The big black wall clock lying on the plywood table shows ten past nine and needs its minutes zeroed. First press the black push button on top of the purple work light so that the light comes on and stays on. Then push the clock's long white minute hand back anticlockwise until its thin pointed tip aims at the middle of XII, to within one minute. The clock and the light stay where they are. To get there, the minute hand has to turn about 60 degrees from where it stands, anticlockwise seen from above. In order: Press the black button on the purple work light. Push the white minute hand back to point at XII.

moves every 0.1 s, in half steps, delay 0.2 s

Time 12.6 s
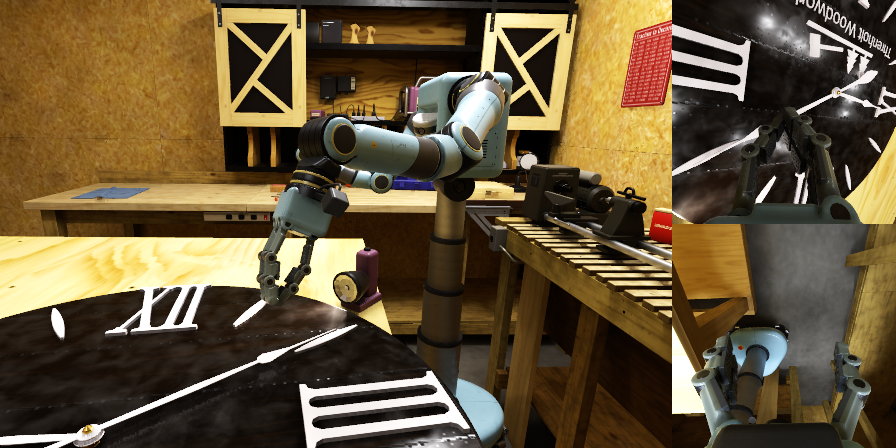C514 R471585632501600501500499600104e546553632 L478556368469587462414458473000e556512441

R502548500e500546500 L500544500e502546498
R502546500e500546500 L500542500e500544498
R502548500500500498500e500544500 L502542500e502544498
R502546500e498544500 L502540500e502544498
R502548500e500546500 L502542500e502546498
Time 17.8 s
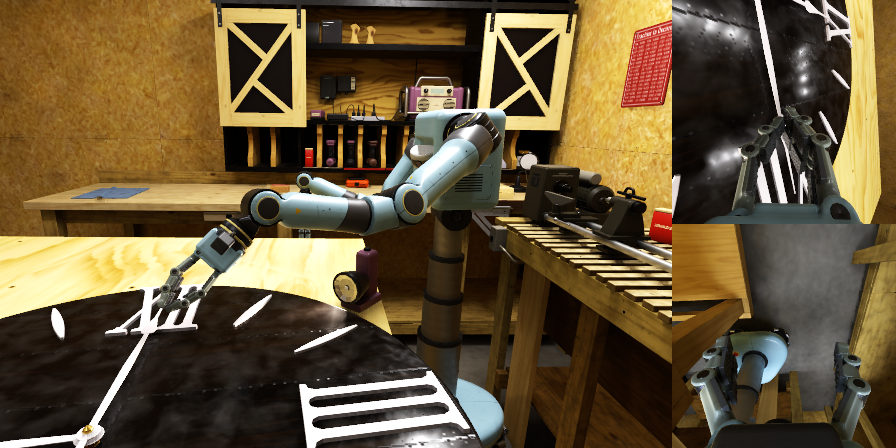C514 R471608632502600501500499600104e546576632 L429571399436564457426434511000e535542460

L509434506500500500540
L515426508500500500540
L522428514500500500540
L526434516500500500540
L525444518500500500539
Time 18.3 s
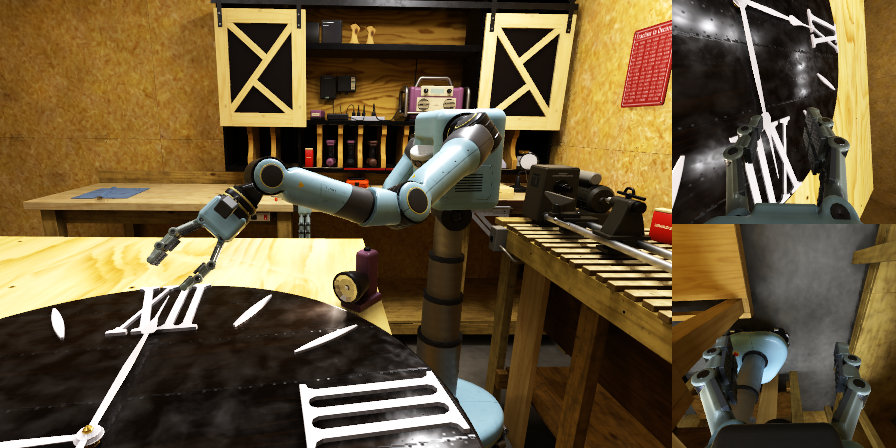C514 R471608632502600501500499600104e546576632 L432554401436564457426433511065e538540457

L524458516
L520472513
L513486508
hold
hold
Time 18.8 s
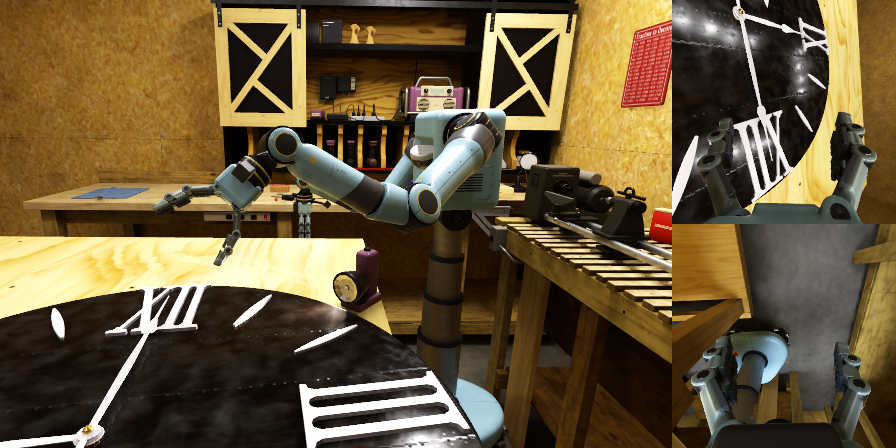C514 R471608632502600501500499600104e546576632 L437544404436564457426433511104e541541454

hold
hold
hold
L500498500
hold
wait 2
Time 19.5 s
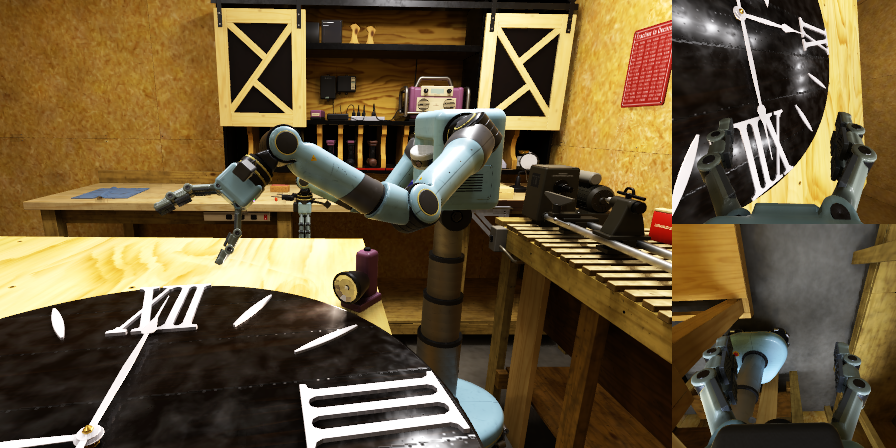C514 R471608632502600501500499600104e546576632 L437544404436564457426434511104e541541454

hold
hold
hold
hold
hold
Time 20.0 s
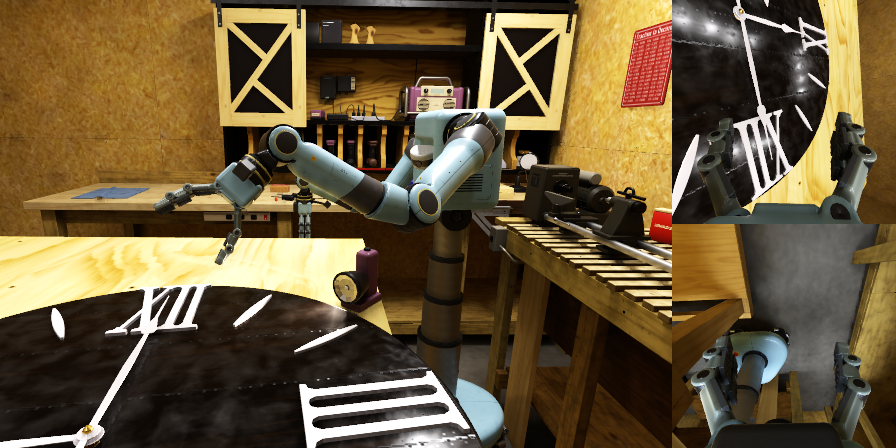C514 R471608632502600501500499600104e546576632 L437544404436564457426434511104e541541454

hold
hold
hold
hold
hold
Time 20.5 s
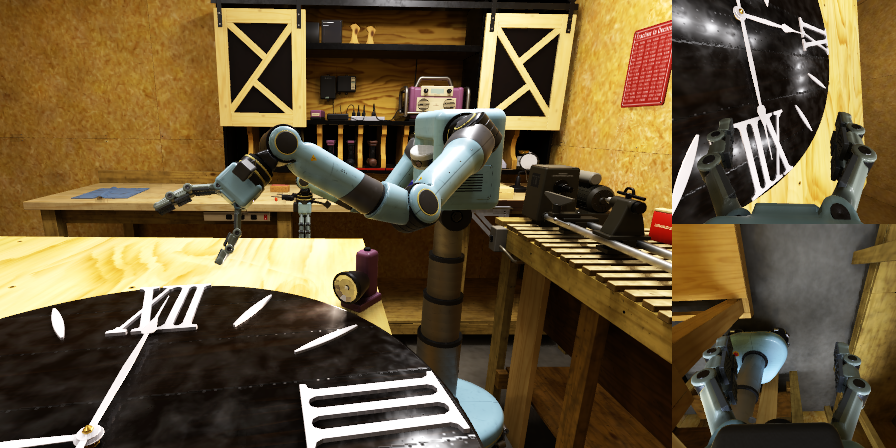C514 R471608632502600501500499600104e546576632 L437544404436564457426434511104e541541454

done
